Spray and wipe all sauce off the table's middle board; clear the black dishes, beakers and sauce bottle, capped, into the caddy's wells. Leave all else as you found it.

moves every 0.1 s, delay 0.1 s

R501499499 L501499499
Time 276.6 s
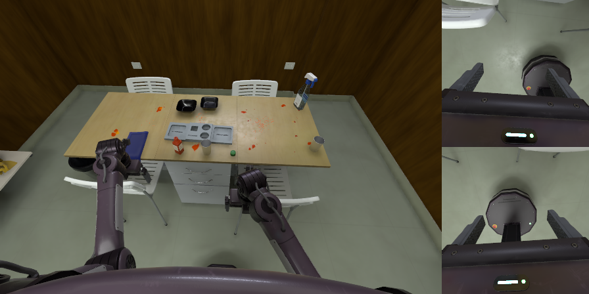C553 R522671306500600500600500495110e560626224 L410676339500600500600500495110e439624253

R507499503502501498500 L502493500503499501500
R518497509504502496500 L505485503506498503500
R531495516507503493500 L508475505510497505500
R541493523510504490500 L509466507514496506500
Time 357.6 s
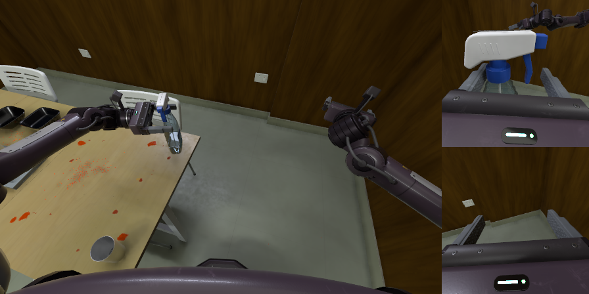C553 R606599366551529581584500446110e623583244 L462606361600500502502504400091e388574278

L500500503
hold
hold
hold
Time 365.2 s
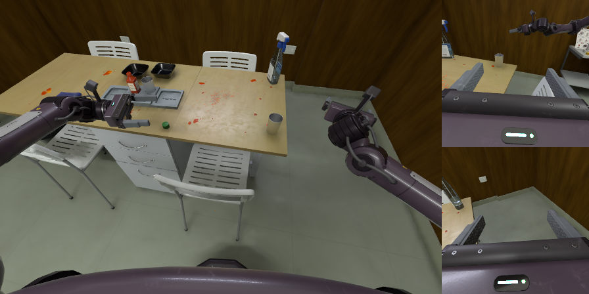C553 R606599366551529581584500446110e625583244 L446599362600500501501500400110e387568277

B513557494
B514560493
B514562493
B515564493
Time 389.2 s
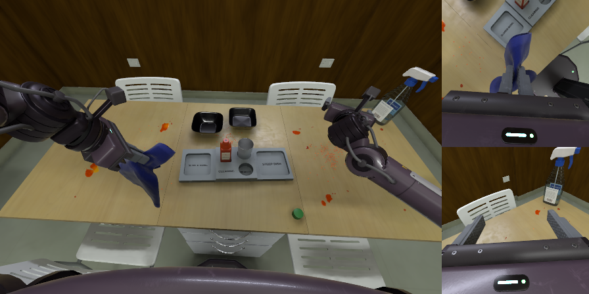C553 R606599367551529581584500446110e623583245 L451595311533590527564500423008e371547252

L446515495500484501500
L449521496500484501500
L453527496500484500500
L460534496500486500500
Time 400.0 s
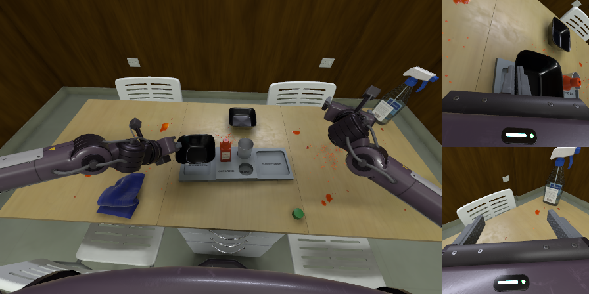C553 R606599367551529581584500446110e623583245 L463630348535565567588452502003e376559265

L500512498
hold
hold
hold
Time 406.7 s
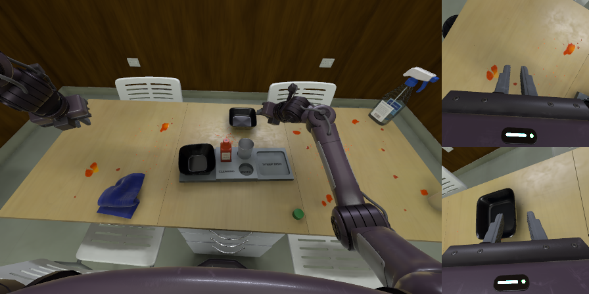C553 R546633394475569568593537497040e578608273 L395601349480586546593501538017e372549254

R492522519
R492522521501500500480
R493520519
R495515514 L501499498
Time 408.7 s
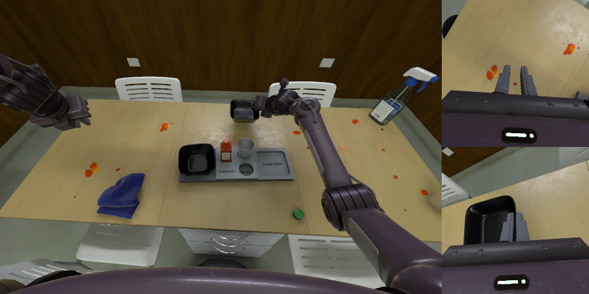C553 R542632405475569568593537496003e573602282 L395601349480586546593501538017e372549254

R511457475e505500499
R514462468499499500500
R517470462499498500500
R519478458
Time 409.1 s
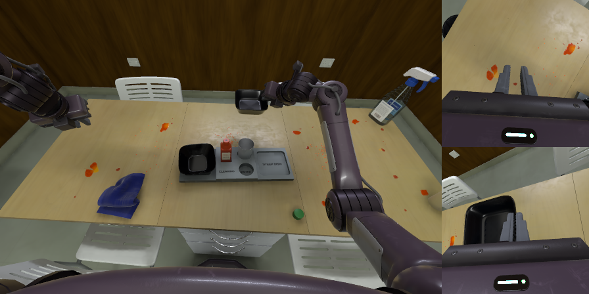C553 R546613395474569568593538497003e575603280 L395601349480586546593501538017e372549254

R521485455e509509487
R522491453500499500500e534503481
R523500452e553499471
R522509452e554498462
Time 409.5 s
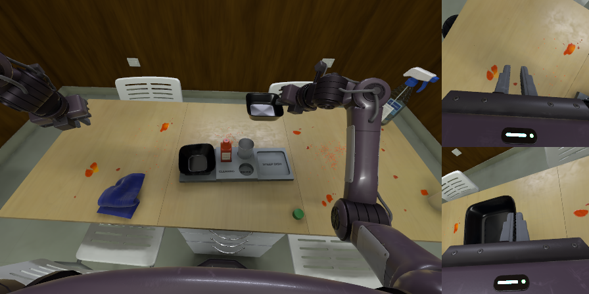C553 R554605377474568568593537499003e581607274 L395601349481586546593501538017e372549254

R519518455499498501500e548498454
R516525458e544495448
R514534465499498501500e537493446
R511541473e521498450
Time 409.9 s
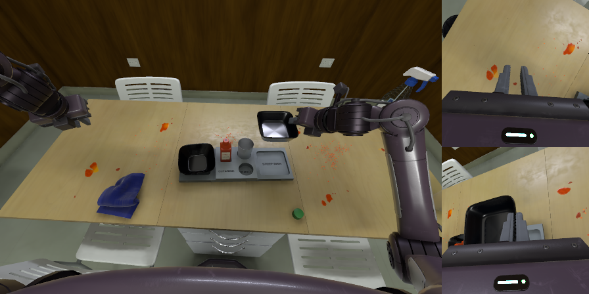C553 R562612358473569567593537500003e603606254 L395601349480586546593501538017e372549254

R507544482500499500500
R504543489500499500500
R503535494
R502525497
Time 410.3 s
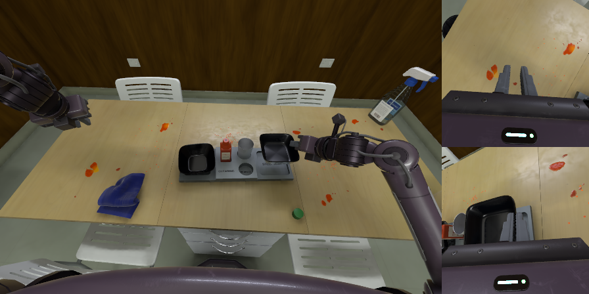C553 R566631350471569566593538501003e607607236 L395601349480586546593501538017e372549254

R500512498
R500503499
hold
hold
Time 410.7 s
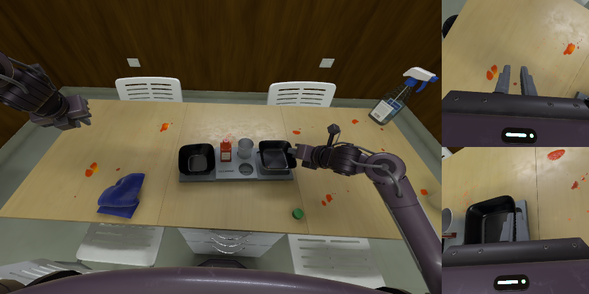C553 R566638349471569566593538501003e606609232 L395601349480586546593501538017e372549254

hold
R500502499
R499504499499499500500
R498505498498498500500
R498504498498498501500
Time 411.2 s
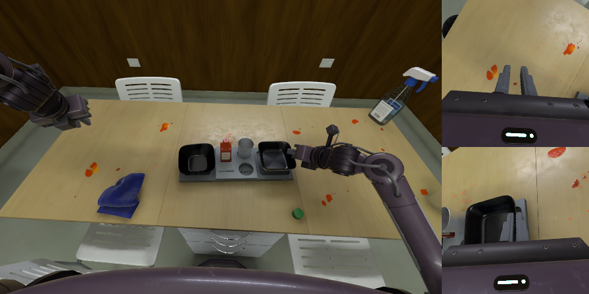C553 R566639349470570565593538502003e605609233 L395601349480586546593501538017e372549254

R499504499498499501500
R500505499
R500505499
R500505499
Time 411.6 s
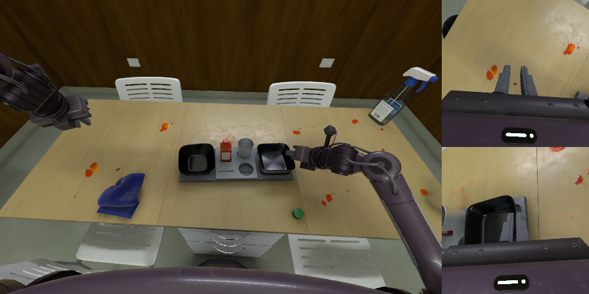C553 R565642349469571563592538502003e605609234 L395601349480586546593501538017e372549254

R500505499
R500505499
R500504499
R501502499
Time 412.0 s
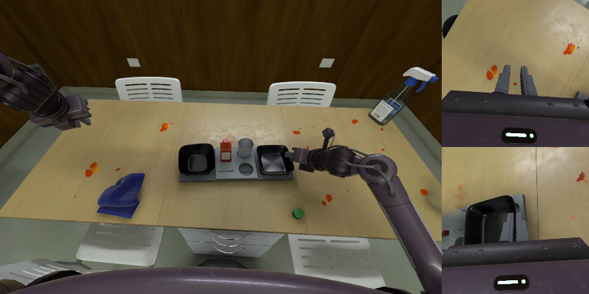C553 R565644349469571563592538502003e605609233 L395601349480586546593501538017e372549254

hold
hold
R500499499500500500514
hold
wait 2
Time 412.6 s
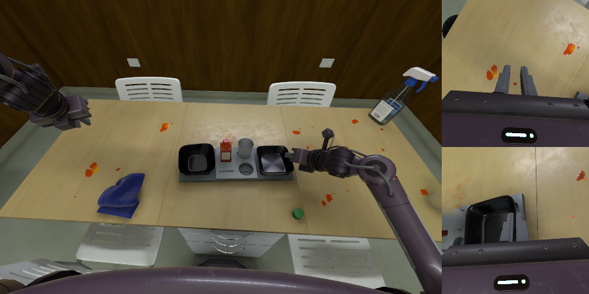C553 R565645349469571563592538502003e605609233 L395601349480586546593501538017e372549254

hold
R502495495
R505488488
R508482481
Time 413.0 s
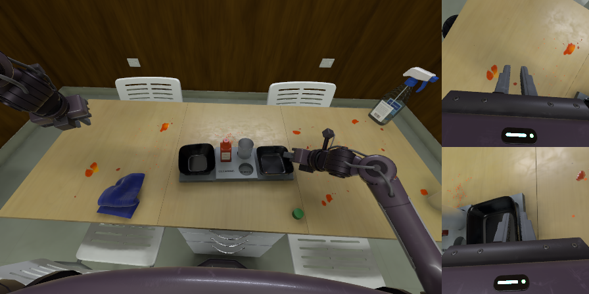C553 R565644348469571563592538502017e605609233 L395601349480586546593501538017e372549254

R511478477
R515474473
R520471470500502499500
R529474469501505497500
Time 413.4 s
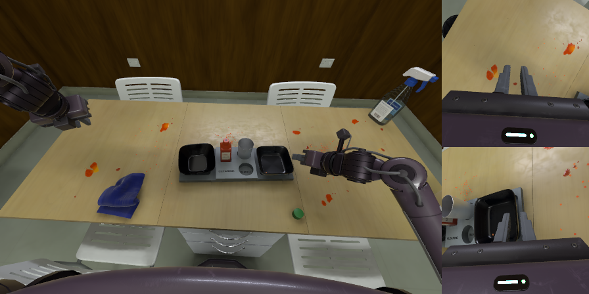C553 R570634339469571563592538502017e610605225 L395601349480586546593501538017e372549254

R538480470501509496510
R545484472501511495500
R549488475501513494523
R550491477500513494500
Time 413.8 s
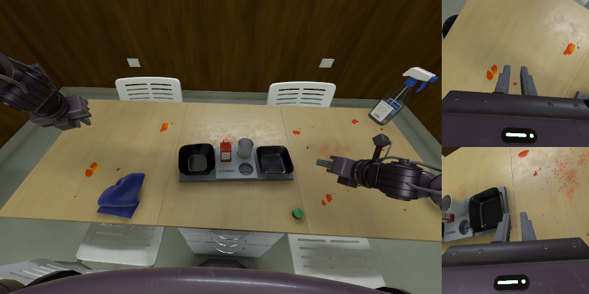C552 R585625327481572567594533492017e611600211 L395601349480586546593501538017e372549255

R551492477500513494530
R553493477500514494500
R553494477500514494515
R553495478499514494500
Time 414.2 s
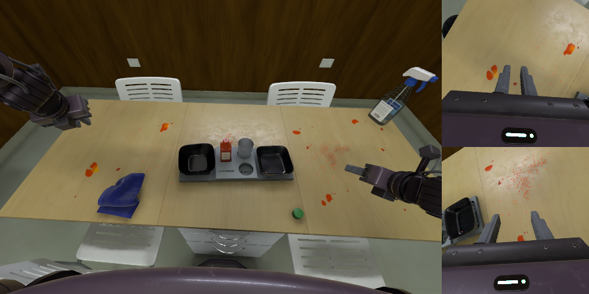C552 R607621317501572569593525473053e607599200 L395601349480586546593501538017e372549255

R553496478499513494514
R553497479499513494500
R552498479498514494505
R552498480498514494500
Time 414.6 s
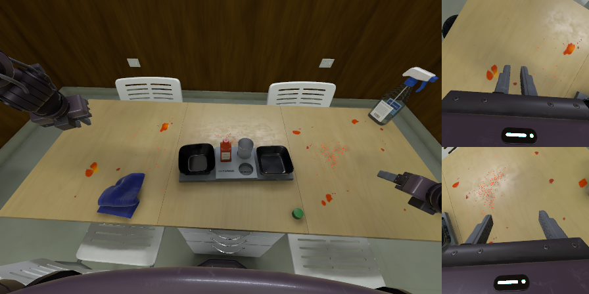C552 R630619307521572566588516455081e603600195 L395601349480586546593501538017e372549255

R553499480498513494500
R554501482498513494500
R554504484497513494500e506495500
R551508489497512495500e509494503
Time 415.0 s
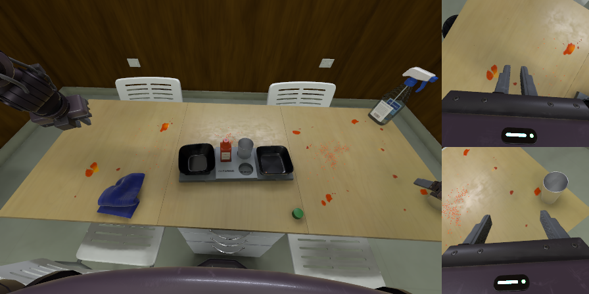C552 R653619299539572558578507438085e603599194 L395601349480586546593501538017e372549255

R548513495498510496500e509495506
R538515501499507497500e508497507
R524515505499504498500
R512511505
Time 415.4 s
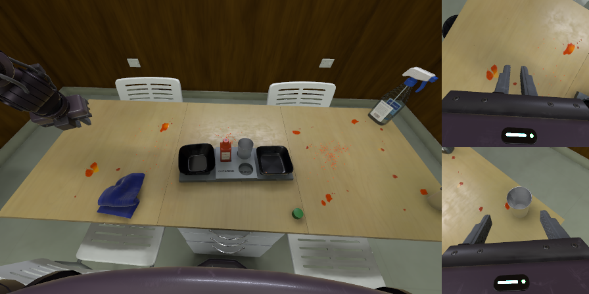C552 R674625296551571548568501427085e607596196 L395601349480586546593501538017e372549255

hold
hold
hold
hold
